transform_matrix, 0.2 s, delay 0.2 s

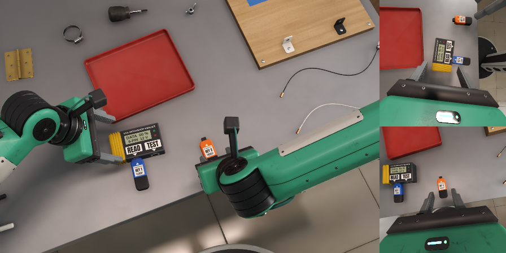R 376 180 868, 43 27 -86, 53 -85 0, 44. L 363 395 880, 21 -45 -87, -90 -43 0, 77. Camera 128 187 1740, 32 7 -94, 22 -98 1
right matrix: 0.731 0.531 0.428 0.376 0.459 -0.847 0.268 0.180 0.505 0.001 -0.863 0.868; gripper: 0.044
left matrix: 0.373 -0.904 0.208 0.363 -0.786 -0.427 -0.447 0.395 0.493 0.003 -0.870 0.880; gripper: 0.077

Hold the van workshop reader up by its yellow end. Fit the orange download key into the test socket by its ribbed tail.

right matrix: 0.726 0.540 0.426 0.372 0.466 -0.842 0.273 0.183 0.506 0.000 -0.863 0.860
left matrix: 0.389 -0.893 0.228 0.363 -0.772 -0.451 -0.448 0.393 0.503 -0.002 -0.864 0.871
